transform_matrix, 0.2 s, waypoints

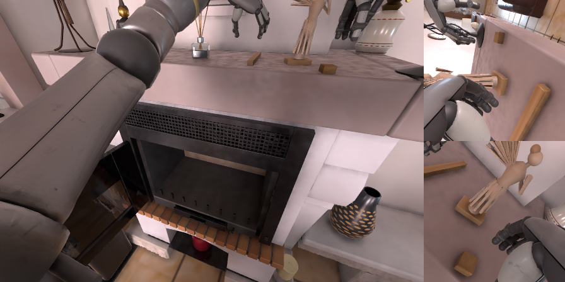R 628 -92 1508, -1 0 -100, 100 9 -1, 68, tips 13 -1 105, 18 79 105, 3 80 106, -11 80 102, -23 77 91. L 702 136 1505, 58 1 -81, -2 100 0, 54, tips 13 -6 105, 18 -72 106, 4 -73 105, -10 -74 102, -23 -75 91. Camera 122 31 1522, 77 29 -56, 35 -94 0
right matrix: -0.091 0.996 -0.010 0.628 0.996 0.091 0.004 -0.092 0.005 -0.010 -1.000 1.508; gripper: 0.068; thumb: 0.013 -0.001 0.105; index: 0.018 0.079 0.105; middle: 0.003 0.080 0.106; ring: -0.011 0.080 0.102; little: -0.023 0.077 0.091
left matrix: -0.812 -0.016 0.583 0.702 -0.013 1.000 0.009 0.136 -0.583 -0.001 -0.812 1.505; gripper: 0.054; thumb: 0.013 -0.006 0.105; index: 0.018 -0.072 0.106; middle: 0.004 -0.073 0.105; ring: -0.010 -0.074 0.102; little: -0.023 -0.075 0.091

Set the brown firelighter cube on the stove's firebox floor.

right matrix: -0.090 0.996 -0.008 0.630 0.996 0.090 0.008 -0.092 0.009 -0.007 -1.000 1.506; thumb: 0.013 0.000 0.104; index: 0.018 0.078 0.105; ring: -0.011 0.079 0.102; little: -0.023 0.078 0.090
left matrix: -0.812 -0.016 0.583 0.702 -0.014 1.000 0.008 0.135 -0.583 -0.001 -0.813 1.502; thumb: 0.013 -0.007 0.105; middle: 0.003 -0.072 0.106; ring: -0.010 -0.073 0.102; little: -0.023 -0.074 0.091
